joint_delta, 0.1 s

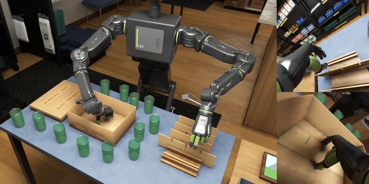R joints 72 21 -99 60 -69 93 47, 450 -141 18, -2 0 -100, -99 16 2, 88, tips 15 -5 124, 24 98 125, 7 98 125, -10 40 66, -22 39 60. L joints 76 70 -87 100 55 -44 43, 566 362 153, 9 -1 -100, -100 2 -9, 20, tips 15 -29 124, 24 -64 125, 6 -64 125, -10 -40 66, -22 -39 59. Torso joints 468. Base. Camera 1361 344 981, -77 -24 -60, -33 95 3

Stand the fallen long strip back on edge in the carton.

R499499500491500502493499t499501501i500500500m500500500r500500500l500500500 L500499500499500500500501t500500500i500500500m500499500r500500500l500500500 B500500500
